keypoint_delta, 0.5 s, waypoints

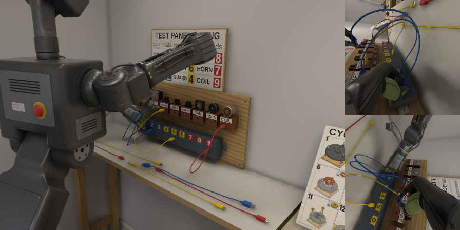R -86 287 1176, 64 71 29, -41 0 91, 3, tips 16 34 124, 16 59 125, 6 45 63, -10 43 56, -22 42 51. L -143 440 1334, 51 73 46, -66 -1 75, 1, tips 18 -36 123, 16 -60 125, 7 -45 63, -10 -43 56, -22 -41 51. Base. Camera 509, 0 27 96, 100 -1 0

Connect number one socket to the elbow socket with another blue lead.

R502501502498501504502500496t502515495i502485495m500499500r500499500l501499500 L501501500502499499496498506t502464481i508539477m500500500r499500500l500500501 B500500500
